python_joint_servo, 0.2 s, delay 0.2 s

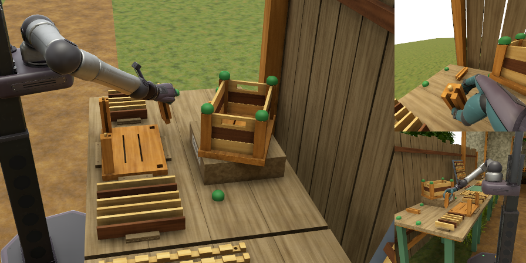R joints 86 85 54 112 29 8 -83, 481 -81 154, 15 66 -74, 99 -7 14, 28, tips 15 23 124, 24 67 125, 6 67 125, -10 43 56, -22 42 51. Torso joints 839. Base. Camera -93 -1647 977, 36 78 -51, 91 -42 1
arm.servo_j([1.507, 1.486, 0.936, 1.948, 0.514, 0.142, -1.453])
arm.gripper.move(0.028)
arm.move_thumb(0.015, 0.023, 0.124)
arm.move_index(0.024, 0.067, 0.125)
arm.move_middle(0.006, 0.067, 0.125)
arm.move_ring(-0.010, 0.043, 0.056)
arm.move_little(-0.022, 0.042, 0.051)
torso.move(0.839)
base.move(0.000, 0.000, 0.000)

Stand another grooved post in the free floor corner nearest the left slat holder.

arm.servo_j([1.657, 1.515, 0.898, 2.051, 0.574, 0.125, -1.381])
arm.gripper.move(0.014)
arm.move_thumb(0.018, 0.043, 0.120)
arm.move_index(0.023, 0.054, 0.122)
arm.move_middle(0.006, 0.060, 0.121)
arm.move_little(-0.022, 0.041, 0.051)
